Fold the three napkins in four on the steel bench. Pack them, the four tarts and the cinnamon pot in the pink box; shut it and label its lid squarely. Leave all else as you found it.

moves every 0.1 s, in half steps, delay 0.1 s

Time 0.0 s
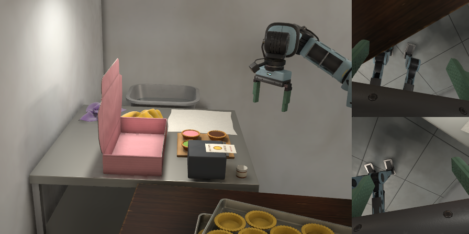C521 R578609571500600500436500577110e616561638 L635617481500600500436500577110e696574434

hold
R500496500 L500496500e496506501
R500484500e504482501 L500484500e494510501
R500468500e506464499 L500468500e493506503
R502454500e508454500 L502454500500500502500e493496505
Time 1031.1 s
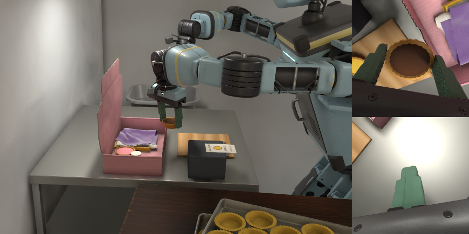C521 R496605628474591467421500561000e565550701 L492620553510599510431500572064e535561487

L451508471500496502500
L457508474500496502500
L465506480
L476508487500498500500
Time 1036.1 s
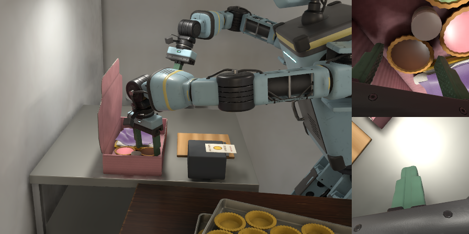C521 R496605628474591467421500561000e565549701 L476638543509599510427500568073e534572493

L498476500
L500474500
L502472500
L504468501500502500500e501476496
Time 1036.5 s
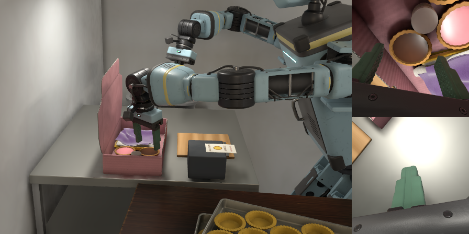C521 R496605628474591467421500561000e565549701 L476633543509599511427500568073e534569493

L506464501500504500500
L506462501500506500500
L508468502
L510472502500506500500
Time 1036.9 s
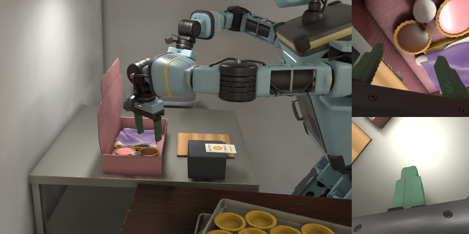C521 R496605628474591467421500561000e565549700 L477625543509599510429500570073e534564491

L512476503500508500503
L515484505500510500500
L521488509500512500500
L532490511500516500500
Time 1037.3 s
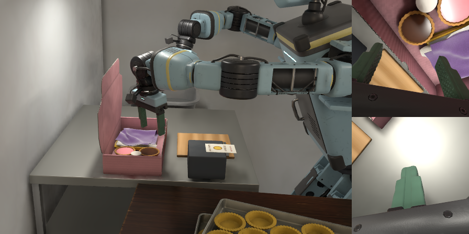C521 R496605628474591467421500561000e565549700 L480621544510599510433499575076e534563490

L542490515500518498503
L549492519498522498500
L553492520500524500500e505488485
L557494521500526500500
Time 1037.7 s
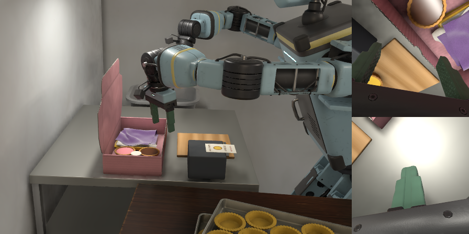C521 R496605628474591467421500561000e565549700 L491619548512599507447500585079e536561486

L561496522500526500504
L561496520500526500500
L560496517500526498500
L554498514500526498500
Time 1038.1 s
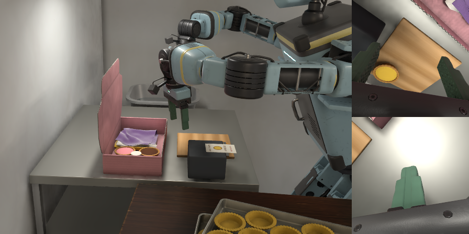C521 R496605628474591467421500561000e565549700 L504618552513599505465500594083e537560483

L550500513500524500500
L547502510500522500500e504490493
L545506508500522498500e500496498
L544510506500524498500e501504496
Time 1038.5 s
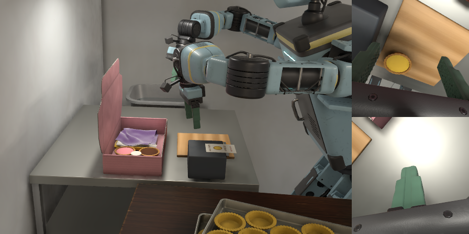C521 R496605628474591467421500561000e565550701 L514619554513599503482500598083e538559481

L546518504500524500500
L546520504500524500500
L544524504498524500500
L540524503498522500500
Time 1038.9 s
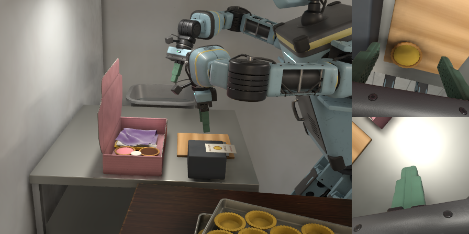C521 R496605628474591467421500561000e565550701 L523622555514599501498500600083e538561480

L538524504500520498500
L534522503500518498500
L528520502500516500500
L522516501500514500500
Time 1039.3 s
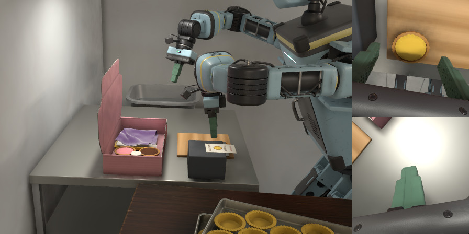C521 R496605628474591467421500561000e565550701 L531627556514599498513500599083e538564481

L516512500500510500500
L508508500
hold
hold
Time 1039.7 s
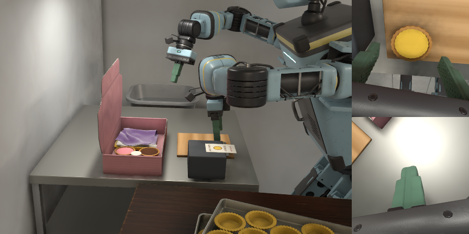C521 R496605628474591467421500561000e565550701 L534629556513599497519500598083e538565481

hold
L500504500
L500512500500502500500
L500518502
L502520502500504500497e499504504
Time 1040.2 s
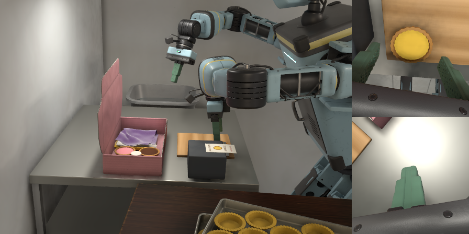C521 R496605628474591467421500561000e565550701 L534632556514599497520500598083e537566481

L502522502e499504504
L502522500500502500500
L502522500500502500500
L500520500500502500497
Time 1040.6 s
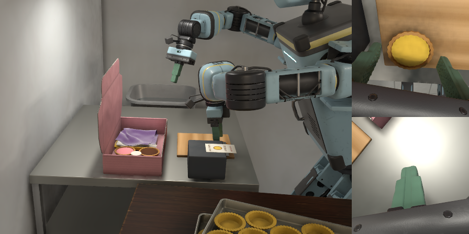C521 R496605628474591467421500561000e565549700 L534636556514599497522500598080e537568482

L500518500
L502518500
L502514500
L500510500
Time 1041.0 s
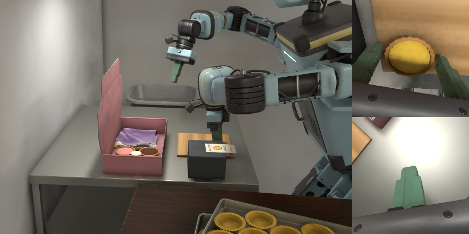C521 R496605628474591467421500561000e565549700 L535640556514599497522500598077e537570482

L500506500
L500502500500500500497
hold
L500500500500500500497
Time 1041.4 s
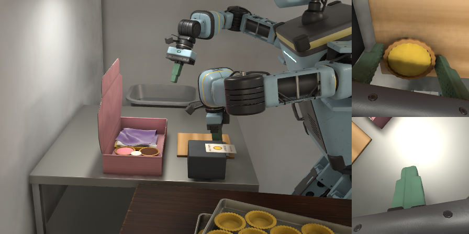C521 R496605628474591467421500561000e565549700 L534641556514599497522500598074e537571482

hold
L500500500500500500497
hold
L500500500500500500496
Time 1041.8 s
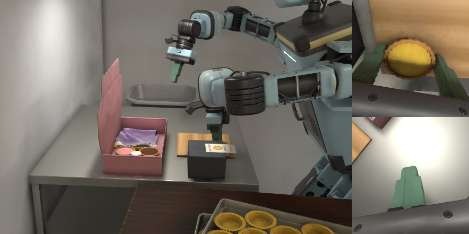C521 R496605628474591467421500561000e565549700 L534641556514599497522500598068e537571482

hold
hold
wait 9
L500496500
L500492500
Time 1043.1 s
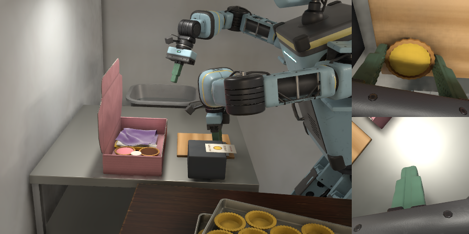C521 R496605628474591467421500561000e565549700 L535641556514599497522500598064e537571482

L500486500
L500484500
L500484500
L500484500
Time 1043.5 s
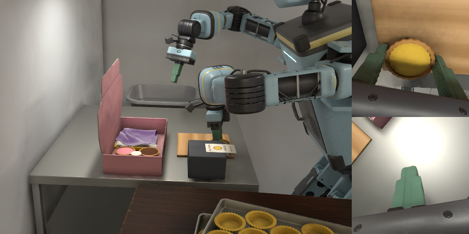C521 R496605628474591467421500561000e565549700 L535638556514599497522500598064e537569482

L500484500
L500484500
L500488500
L500492500
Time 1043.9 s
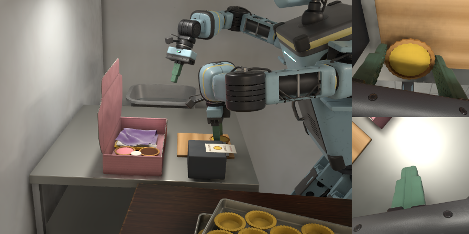C521 R496605628474591467421500561000e565549700 L535635556514599497522500598064e537568482

L500496500
hold
hold
L498492500
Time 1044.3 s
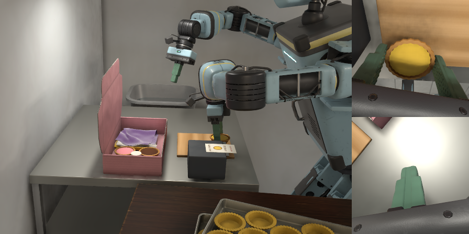C521 R496605628474591467421500561000e565549700 L535634556514599497522500598064e537567482

L496484499
L492478498500502500500
L490476498
L486472497500504500500e500480498
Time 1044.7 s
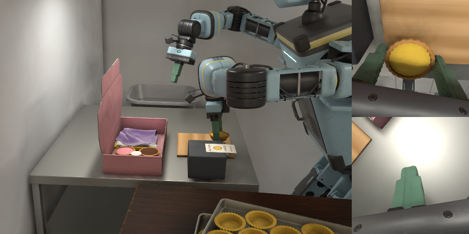C521 R496605628474591467421500561000e565549700 L533630556514599497523500597064e537566481

L484472497500504500500e500478498
L482474496500504500500
L482474496500506500500
L481478494500506500500
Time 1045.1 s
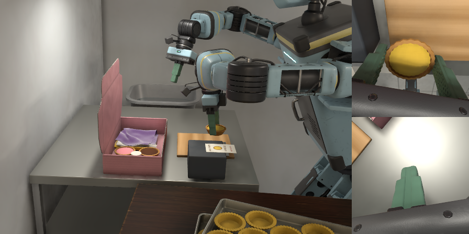C521 R496605628474591467421500561000e565550701 L530624555514599496526500597064e538562481

L479482493500506500500
L475486492500506500500
L472490490500508500500
L464492486500512500500
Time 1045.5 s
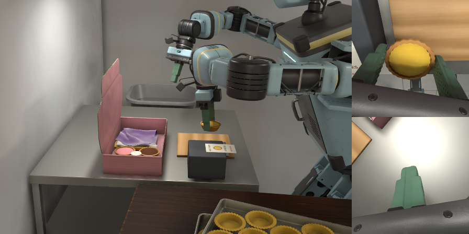C521 R496605628474591467421500561000e565550701 L524621553514599496531500595064e538560481

L459492483500514500500
L454494478500516500500
L452494475500516500500
L450496475500516502500
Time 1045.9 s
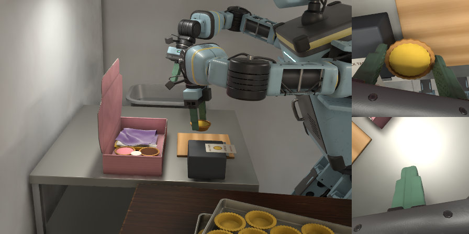C521 R496605628474591467421500561000e565550701 L514619549513599494542500591064e538560481

L448496474500518502500e500492502
L450496475500518500500
L452496475500516500500
L450500475500514500500
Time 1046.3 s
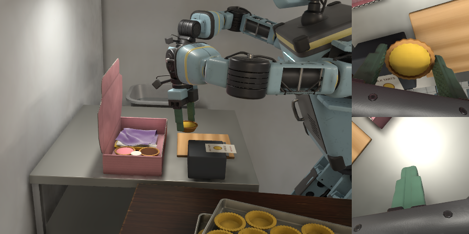C521 R496605628474591467421500561000e565550701 L503618543512599493553500585064e538560481

L448502474500514500500
L447504472500516500500
L444504467500518502500
L444506467500516502500
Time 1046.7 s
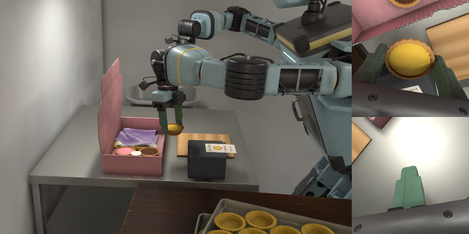C521 R496605628474591467421500561000e565550701 L493619538512599492562499579064e537561483

L445506470500516502500e494498517
L451508473500514500500
L457508474500512500500
L467510481500510500500
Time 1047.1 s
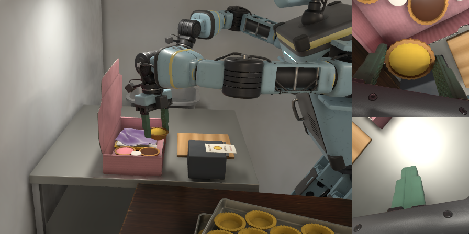C521 R496605628474591467421500561000e565549700 L481621531511599490571499570064e535562487

L475508484500510502500
L484510490500508502500
L491514494
L493518494500504500500
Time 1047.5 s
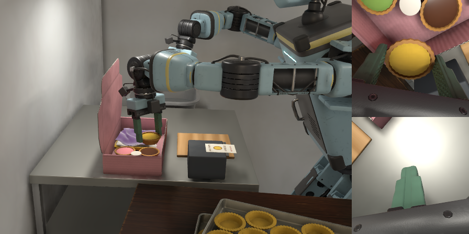C521 R496605628474591467421500561000e565549700 L477623529509599490575500566064e535563489

L495522495500506500500
L495526497
L495526497500504502500
L497526497
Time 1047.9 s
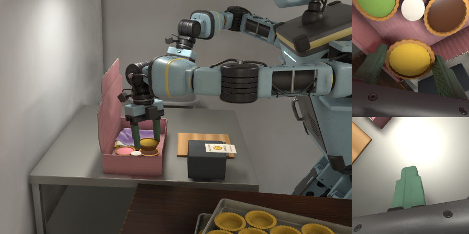C521 R496605628474591467421500561000e565549700 L476629528509599489577500564064e534566490

L497526495500502500500
L497524495
L498520498500502500500
L498516500
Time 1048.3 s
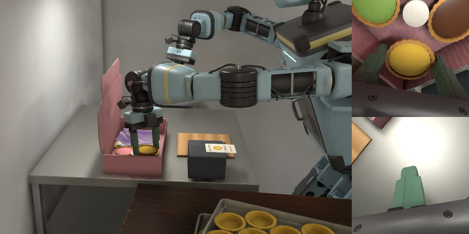C521 R496605628474591467421500561000e565549700 L475633527509599489578500563064e534568490

L498512500
hold
hold
hold
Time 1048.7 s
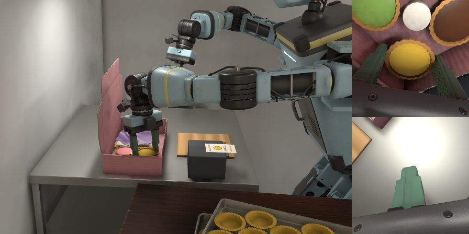C521 R496605628474591467421500561000e565549700 L475635527509599489578500562064e534570491

L500502500
L502506500
L502510500
L500512498
L500512498
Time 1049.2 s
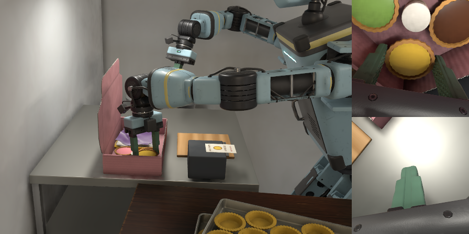C521 R496605628474591467421500561000e565549700 L475637527509599489578500562064e534571490

L500512500
L500512500e500498502
L502512500
L500508500
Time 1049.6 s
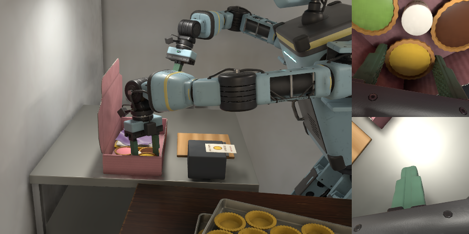C521 R496605628474591467421500561000e565549700 L475640527509599489578500562064e534571491

L500508500
L500508500
L500508500
L500508500
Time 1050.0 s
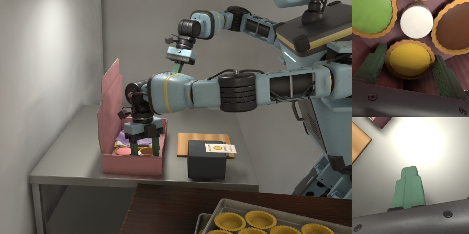C521 R496605628474591467421500561000e565549700 L475642527509599489578500562064e534572491

L500506502
L500504502
L500502500500500500508
hold
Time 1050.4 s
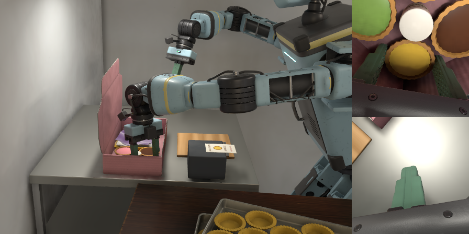C521 R496605628474591467421500561000e565549701 L475643527509599489578500562064e534573491

hold
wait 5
L498496500
L498492502
L499488504
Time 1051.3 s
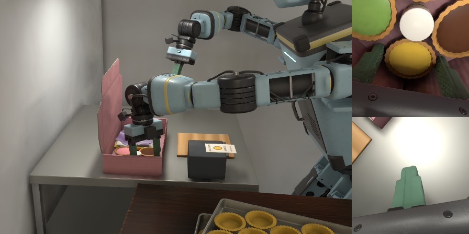C521 R496605628474591467421500561000e565549701 L475642527509599489578500562072e534572491

L500486502
L498482502
L498480502
L500478502
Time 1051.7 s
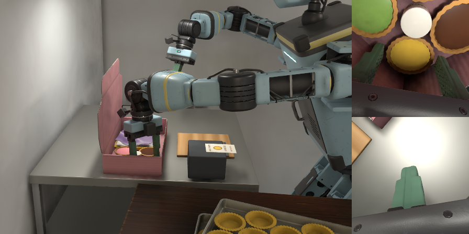C521 R496605628474591467421500561000e565549700 L475639527509599489578500562072e534571492

L500478502
L500474502500502500500
L499472504502502500500
L499470504502502502500
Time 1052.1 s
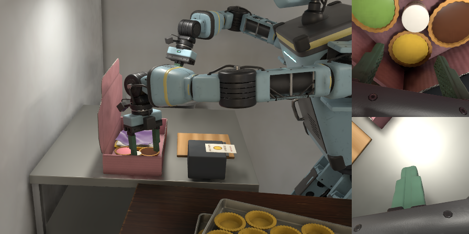C521 R496605628474591467421500561000e565549701 L475634528509599489579500562072e534569491

L500468502503502503500
L500464502503504503500
L500462502503504503497
L499462506505504503500e504476491
